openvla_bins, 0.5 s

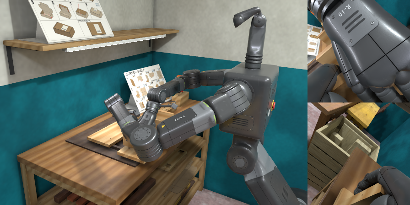R -31 181 1216, -4 94 34, -49 28 -83, 35, tips 14 22 124, 21 72 125, 5 72 125, -13 72 122, -28 74 109. L -108 162 1263, -4 94 34, -50 28 -82, 35, tips 15 -22 125, 21 -72 125, 4 -72 125, -13 -72 122, -28 -74 109. Base. Camera 689, 3 -94 -34

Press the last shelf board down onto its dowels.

128 137 131 128 128 128 93 128 128 128 128 128 128 128 128 128 128 128 128 128 128 128 128 137 131 128 128 128 92 128 128 128 128 128 128 128 128 128 128 128 128 128 128 128 128 128 128
